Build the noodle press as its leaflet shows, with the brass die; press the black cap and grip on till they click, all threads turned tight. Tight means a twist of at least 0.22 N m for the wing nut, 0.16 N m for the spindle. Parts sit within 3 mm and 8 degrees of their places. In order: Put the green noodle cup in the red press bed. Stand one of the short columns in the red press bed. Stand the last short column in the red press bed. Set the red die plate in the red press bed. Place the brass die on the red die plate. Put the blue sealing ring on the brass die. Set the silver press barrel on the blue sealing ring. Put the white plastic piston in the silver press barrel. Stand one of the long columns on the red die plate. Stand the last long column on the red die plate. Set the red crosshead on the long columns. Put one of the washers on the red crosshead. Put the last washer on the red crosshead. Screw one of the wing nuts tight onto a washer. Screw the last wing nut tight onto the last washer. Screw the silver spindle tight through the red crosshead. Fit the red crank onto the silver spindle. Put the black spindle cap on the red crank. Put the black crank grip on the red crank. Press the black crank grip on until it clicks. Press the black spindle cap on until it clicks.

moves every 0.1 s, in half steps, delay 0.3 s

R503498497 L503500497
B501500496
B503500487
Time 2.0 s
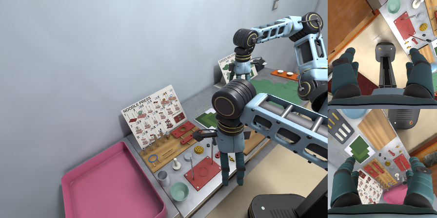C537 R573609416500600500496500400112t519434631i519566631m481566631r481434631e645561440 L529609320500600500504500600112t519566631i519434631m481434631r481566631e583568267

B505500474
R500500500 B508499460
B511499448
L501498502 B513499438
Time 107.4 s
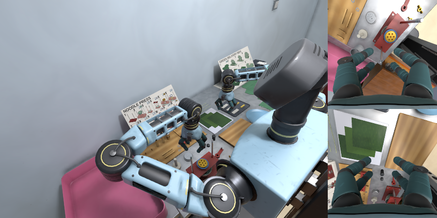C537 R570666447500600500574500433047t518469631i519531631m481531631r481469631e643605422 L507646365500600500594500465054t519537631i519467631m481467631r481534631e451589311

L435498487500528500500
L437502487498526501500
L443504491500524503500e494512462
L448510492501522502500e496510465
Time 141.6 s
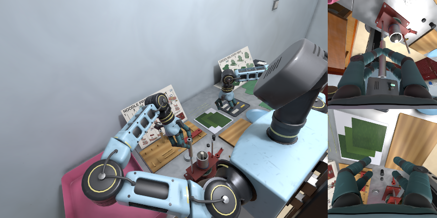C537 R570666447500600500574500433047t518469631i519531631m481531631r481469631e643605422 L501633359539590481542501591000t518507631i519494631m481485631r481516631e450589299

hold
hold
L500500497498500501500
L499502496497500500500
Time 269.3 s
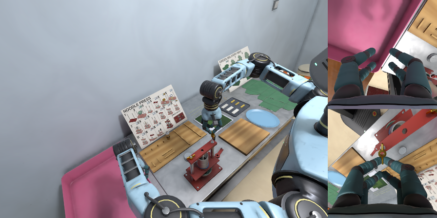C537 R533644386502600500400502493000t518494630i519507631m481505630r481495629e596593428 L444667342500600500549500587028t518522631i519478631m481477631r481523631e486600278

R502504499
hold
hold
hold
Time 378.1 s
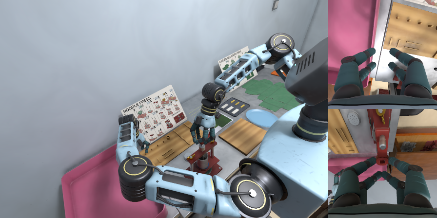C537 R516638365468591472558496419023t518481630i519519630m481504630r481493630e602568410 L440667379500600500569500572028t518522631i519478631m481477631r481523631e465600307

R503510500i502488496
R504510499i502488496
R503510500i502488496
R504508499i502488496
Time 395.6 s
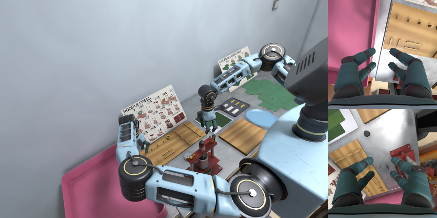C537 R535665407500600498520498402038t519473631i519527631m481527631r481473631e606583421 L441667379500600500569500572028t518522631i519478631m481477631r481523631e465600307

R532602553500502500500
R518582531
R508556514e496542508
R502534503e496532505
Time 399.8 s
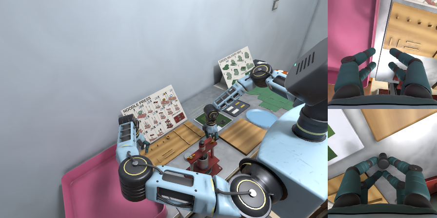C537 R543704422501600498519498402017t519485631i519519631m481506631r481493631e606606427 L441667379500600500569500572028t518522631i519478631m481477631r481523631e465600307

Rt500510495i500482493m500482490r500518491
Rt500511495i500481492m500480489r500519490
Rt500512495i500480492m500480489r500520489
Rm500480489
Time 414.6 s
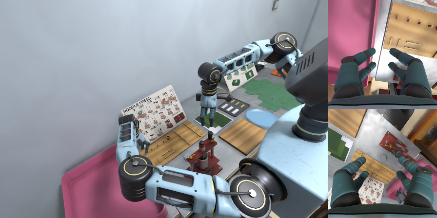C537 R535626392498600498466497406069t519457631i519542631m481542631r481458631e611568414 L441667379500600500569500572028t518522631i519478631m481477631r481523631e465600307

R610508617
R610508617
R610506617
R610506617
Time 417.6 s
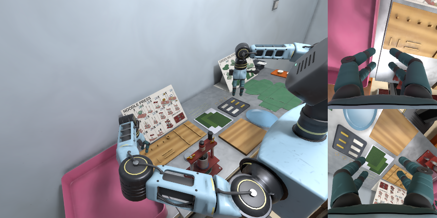C537 R585634447499600498466498406070t519457631i519543631m481543631r481457631e657589420 L441666379500600500569500572028t518522631i519478631m481477631r481523631e465600307

done
